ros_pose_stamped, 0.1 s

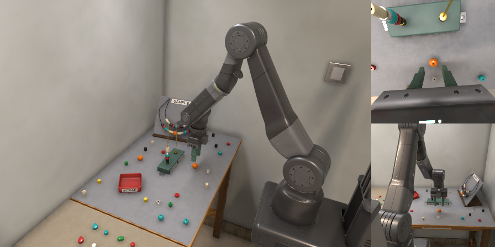R 482 -161 67, -1 1 -100, 1 -100 -1, 41. Base. Camera 162 775 748, 33 -82 -47, -91 -40 5
pose: {position: {x: 0.4820, y: -0.1613, z: 0.0674}, orientation: {x: -1.000, y: -0.003, z: 0.003, w: 0.003}}
gripper: {position: 0.0409}
base: {forward: 0.0000, left: 0.0000, turn_left: 0.000}

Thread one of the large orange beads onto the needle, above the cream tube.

pose: {position: {x: 0.4817, y: -0.1620, z: 0.0520}, orientation: {x: -1.000, y: -0.003, z: 0.001, w: 0.002}}
base: {forward: -0.0002, left: 0.0001, turn_left: 0.000}
